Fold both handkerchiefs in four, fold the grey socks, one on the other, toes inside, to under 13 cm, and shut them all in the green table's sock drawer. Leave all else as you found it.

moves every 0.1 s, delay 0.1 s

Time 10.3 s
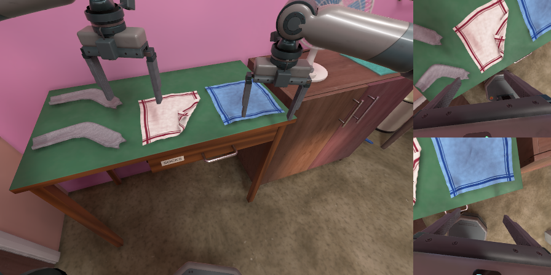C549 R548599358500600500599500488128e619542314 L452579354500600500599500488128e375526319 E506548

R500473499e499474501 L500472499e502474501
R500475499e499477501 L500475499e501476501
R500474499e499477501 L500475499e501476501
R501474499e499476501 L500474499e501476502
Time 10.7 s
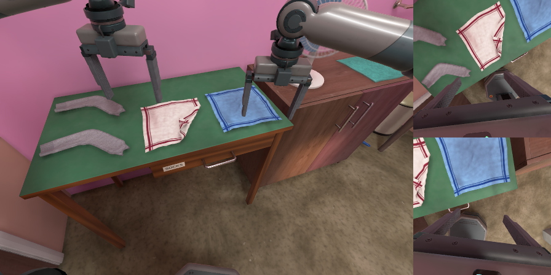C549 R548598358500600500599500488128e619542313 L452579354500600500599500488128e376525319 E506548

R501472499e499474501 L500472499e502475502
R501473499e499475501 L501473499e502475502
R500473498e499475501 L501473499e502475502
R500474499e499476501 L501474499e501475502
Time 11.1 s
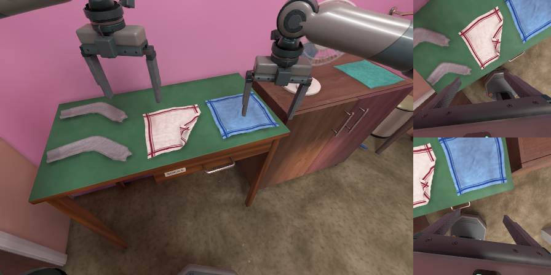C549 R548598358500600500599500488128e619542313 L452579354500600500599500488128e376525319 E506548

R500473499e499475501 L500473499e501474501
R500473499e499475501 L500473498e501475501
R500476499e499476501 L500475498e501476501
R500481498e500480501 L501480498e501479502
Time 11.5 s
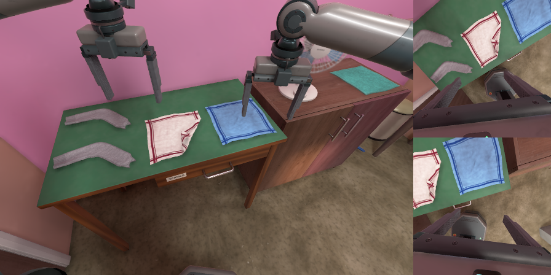C549 R548598358500600500599500488128e619542313 L452579354500600500599500488128e375525319 E506548

R501488499e500487501 L501488499e501486502
hold
hold
hold
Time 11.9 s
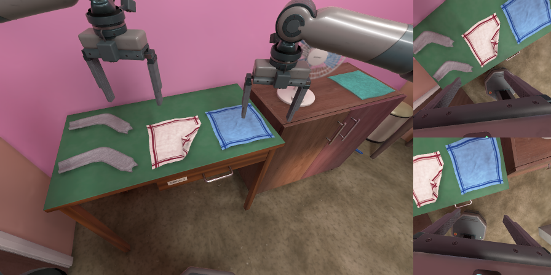C549 R548600358500600500599500488128e620543314 L452581354500600500599500488128e375526319 E506548

hold
R500498498
hold
E496504
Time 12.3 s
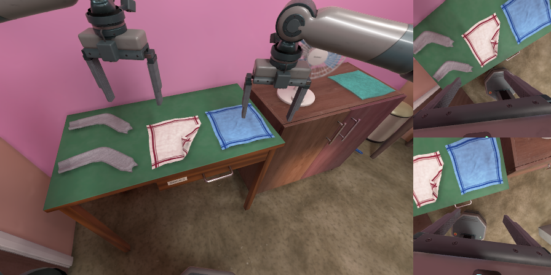C549 R548600358500600500599500488128e620543313 L452581354500600500599500488128e375526319 E506548

E484517
E473528
E474528
hold
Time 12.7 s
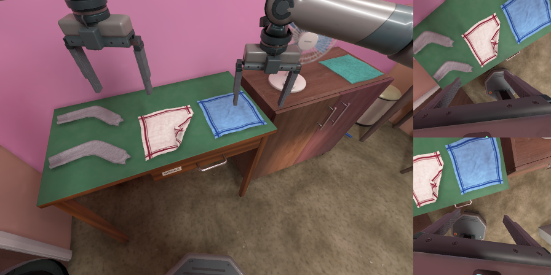C553 R539598361500600500600500495128e613541322 L443579351500600500600500495128e370524311 E502552

hold
hold
hold
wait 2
R500499499500500500496 L500499499500500500496
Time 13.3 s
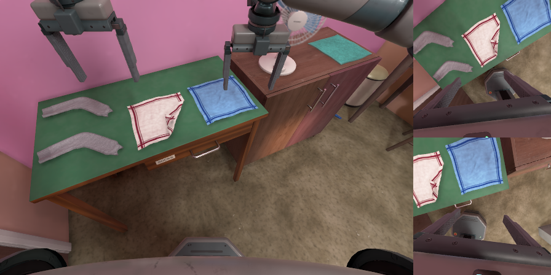C555 R533597363500600500600500499128e610540327 L438578349500600500600500499128e366523306 E500554

R499502502500503500500 L502503501500503500500
R497506505500506500489 L505510504500506500489
R494514512500513500500 L510521509500513500500
R490521518500519500485 L514532515500519500485
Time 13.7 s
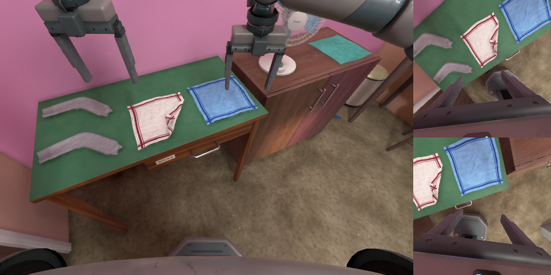C555 R533599365500600500600500494113e609541328 L439580351500600500600500494113e367524307 E500554

R486528524499525500500 L518542520499525500500
R484532528499529499485 L521549523499529499485
R483535530500531499500 L522552524499531499500
R483535530500532499486 L522553524500532499486e522528523
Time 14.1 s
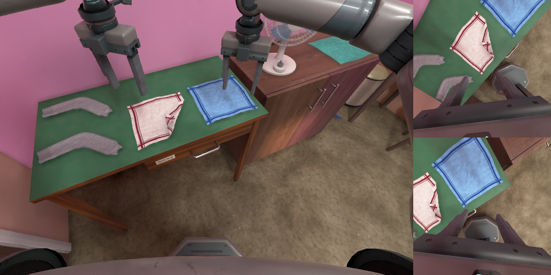C555 R528609374501600498593499464083e602546331 L446596358500600498593499464083e372532314 E500554

R482535530501532499500 L523552524500532499500
R483535530500532499485 L523552524501532498485
R483535530500532499500e462519510 L523553524500532498500
R483534530500531499489e460517509 L522553524500531498489
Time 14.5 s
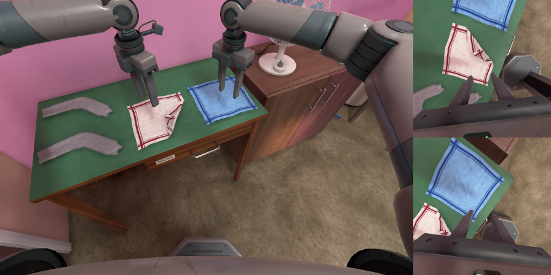C555 R521622385501600496572497431054e590553335 L453615367501600497572497431054e380542322 E500554

R484532527501529499500 L521548523501529499500
R486528524501525499496 L519542520501525499496
R490520518501519499500 L514530514501519499500
R494512511501512499500 L509520509501513499500
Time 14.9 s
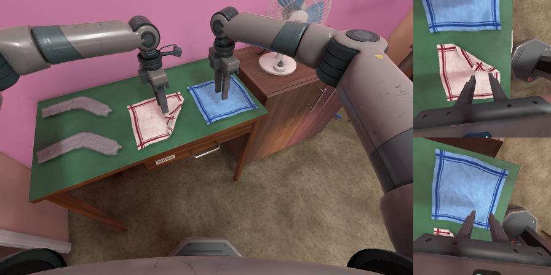C555 R516633394502600495544495410039e578558338 L461632374501600495544495410039e390552328 E500554

R497505505501506500500 L505509504
R499501501501503500500
hold
hold
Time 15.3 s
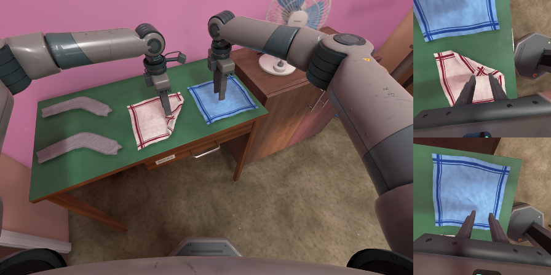C555 R515636397502600496536495407039e573560338 L462636376501600496537496407039e393556330 E500554

L500499499500500500500
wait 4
R501498498 L501498499
L501497498
R501498498
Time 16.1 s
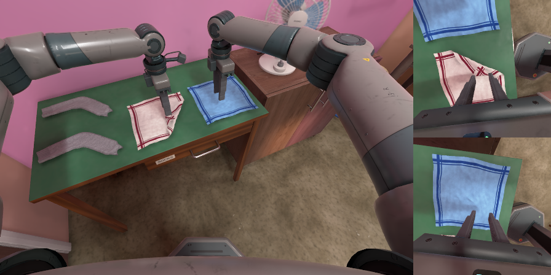C555 R515636397502600496536495407039e573560338 L462636376501600496537496407039e393556330 E500554

hold
L501499499
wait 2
B502499500
B508497500
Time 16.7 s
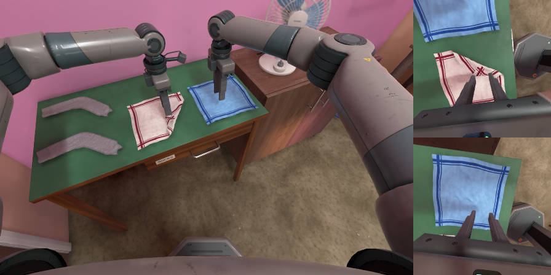C555 R515636397502600496536495407039e573560338 L462635376501600496537496407039e393556330 E500554

B517493501
B527489502
B535486502
B541484501
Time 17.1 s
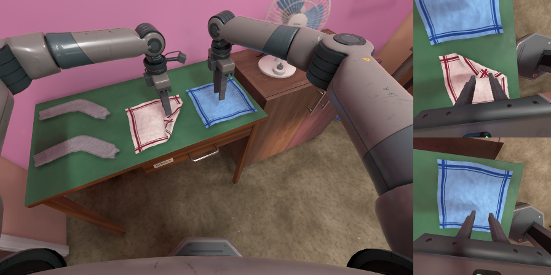C555 R515635398502600496537496407039e573561340 L463635377502600496537496407039e394556331 E500554

R501499499 B545482502
B547481502
B548480503
B548481502
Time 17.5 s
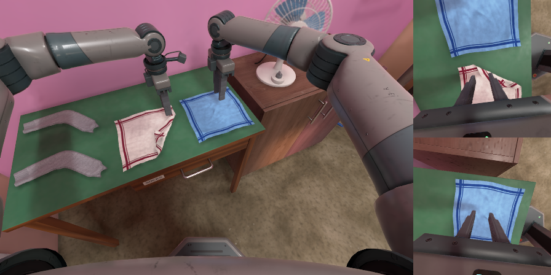C555 R515636397502600496536495407039e573560338 L463636376501600496537496407039e393556330 E500554

B545482502
B540484502
B534486502
B527489501
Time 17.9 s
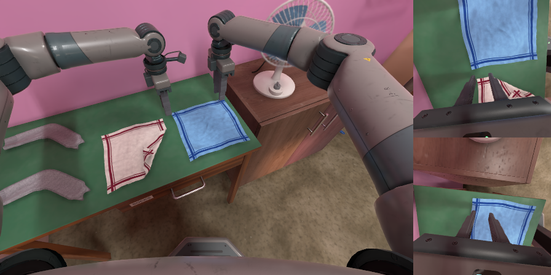C556 R515636396502600495536495407039e573560338 L462636376501600496537495407039e393556329 E500554

B518493500
B508496500
L499498498
hold
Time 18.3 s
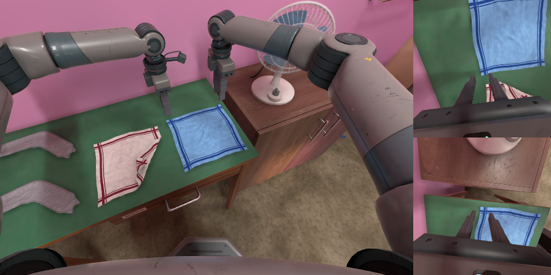C556 R514636396502600495536495407039e573560337 L462636375501600496537496407039e392556328 E500554

hold
hold
hold
hold
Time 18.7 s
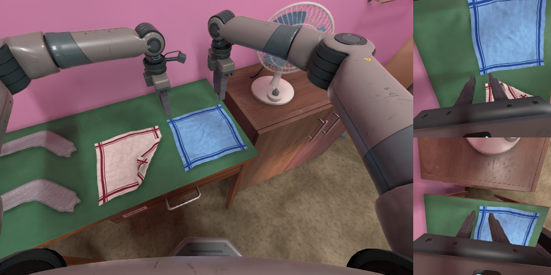C555 R515635397502600496536495407039e573560339 L462635376501600496537496407039e393556330 E500554

hold
hold
hold
hold
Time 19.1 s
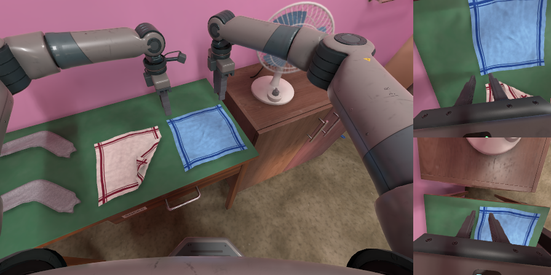C555 R515635397502600496536495407039e573560338 L462635376501600496537496407039e393556330 E500554

R501505499 L501505499
R500512498 L502512498
R500524497500499500500 L503524497
R500533497 L503533497500499500500
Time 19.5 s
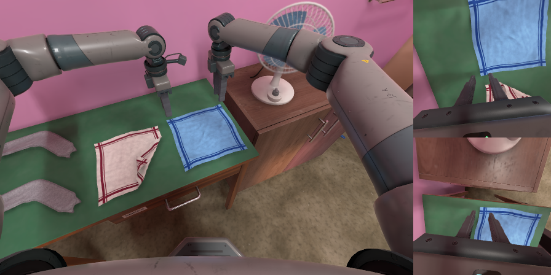C555 R515638397502600496536495407039e573561338 L463638376501600496537496407039e393557330 E500554

R501535498 L502535497
R501530498 L502530498
R501521499 L501522498
R501515498 L501515498
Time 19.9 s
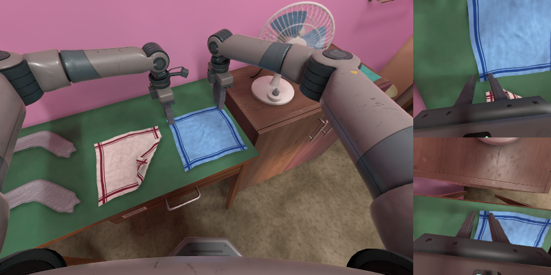C555 R515650396502600495537495407039e572568337 L463650375501600496537495407039e395564329 E500554

R502508497 L501508497
R502504495500500500492 L502504496500500500493
R503504493 L502504494
R504503492499500500490 L503503492499500500491
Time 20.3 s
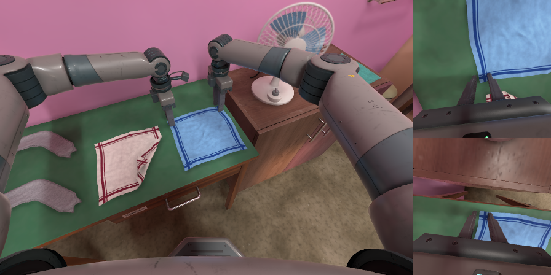C555 R515652396501600497537496407031e572571338 L464652376501600497538497407032e395566330 E500554

R504503490 L504503491
R504503491499499500491 L504503490499500499492
R504503491 L504503491e502501501
R504503493499500499494 L502503492499500500494
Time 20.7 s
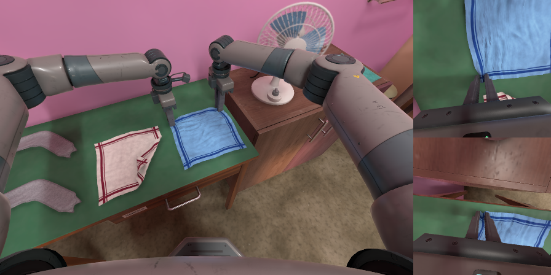C555 R515652394501600497538496407015e574571337 L465652374502600497538496407015e394566330 E500554

R504503493 L502503493
R503503494499500500495e501499500 L502503493499500500495
R503502495
L501502496
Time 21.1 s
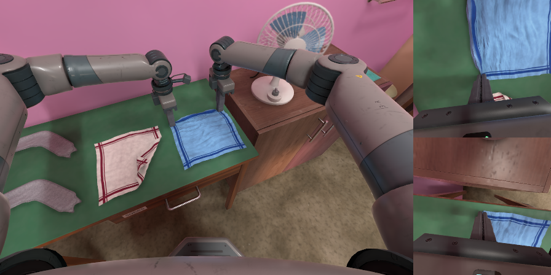C555 R516652393501600496538496407002e576571337 L465652372502600496538496407002e394565330 E500554

R502501497 L500501497
R502499497 L500499497
R502495497 L500495496
R502490496 L501490495
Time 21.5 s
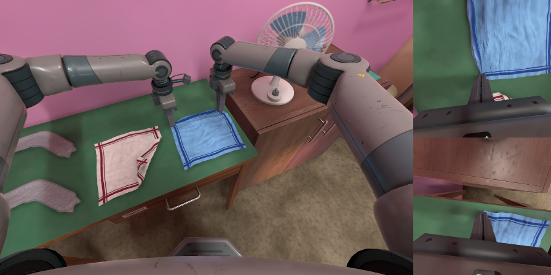C555 R516652392501600496538495408002e577570337 L465652371502600496538495407002e394565330 E500554

R503479494501500500500 L502479493501500501500
R504470490502500500500 L504471491502500501500
R507464484503500501500 L506465485503500501500
R509464478504500502500 L508464479503500501500
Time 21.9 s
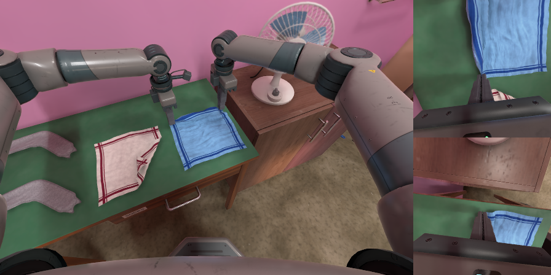C555 R517645389501600497538497408002e580567336 L466645369501600497538497407002e393562329 E500554

R512466471505501502500 L511466471505500502500
R514471465505501502500e540484490 L514470465506500503500e500481501
R516477462505500503500 L515477462506500503500e505485503
R515483462505500503500 L515484463506500503500e506487504
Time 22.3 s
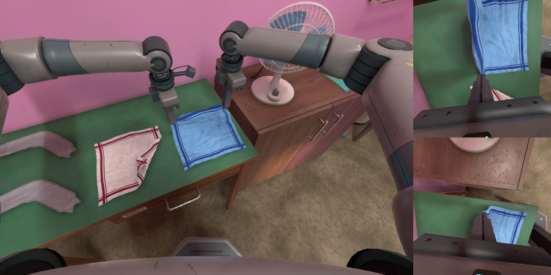C555 R521633379499600504537504407002e593560334 L470634359499600504538504407002e391555329 E500554

R512490470504500502500 L511491470504500502500
R508495479503500501500 L507495479503500502500
R504497489 L503497489
hold
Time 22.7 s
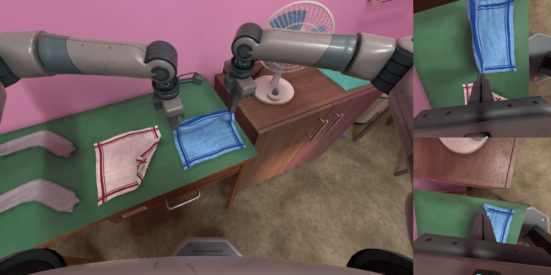C555 R525629370496599509537510408002e604557330 L473630350496599510538511408002e392551330 E500554

hold
hold
hold
hold
hold
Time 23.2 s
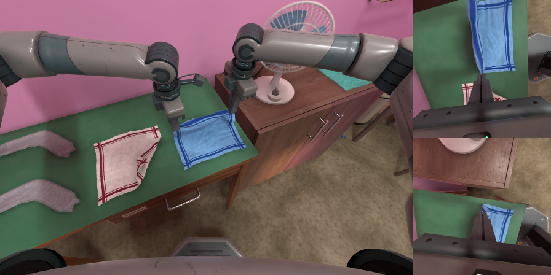C555 R525629369496600509537510408002e606557329 L474630349496599510537510408002e393551330 E500554

hold
hold
R502500495501500501500 L502500494
R504502489502500501500 L504501488502500501500
R508505478504500502500 L509504478504500502500
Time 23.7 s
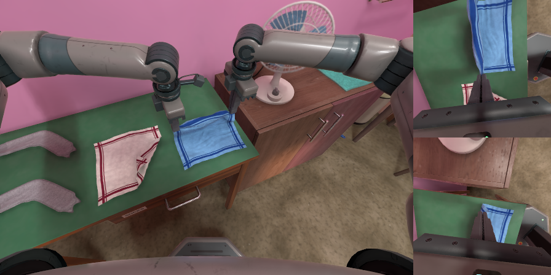C555 R525630368496599510537511408002e606558329 L474630348496599510538510408002e393551330 E500554

R512508469506500502500 L512508469506500503500
R514514463507500503500 L514515463507500503500
R514521463507500503500 L514521462507500503500
R512527468505500502500e522518484 L512526467505500503500
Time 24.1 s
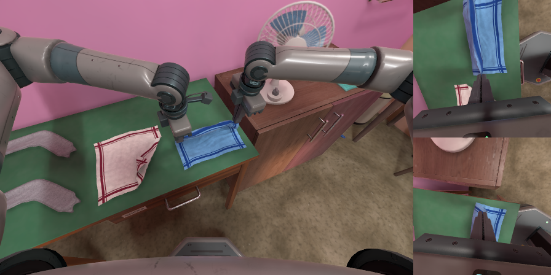C555 R529633358493598517537519409002e614560325 L478634338493598517537518409002e398553333 E500554

R509528476504500502500e516516487 L509528475504500502500
R506527483e510517490 L506527483
R504526488502499501500e506518492 L503526487502500501500
R502521492 L502521492
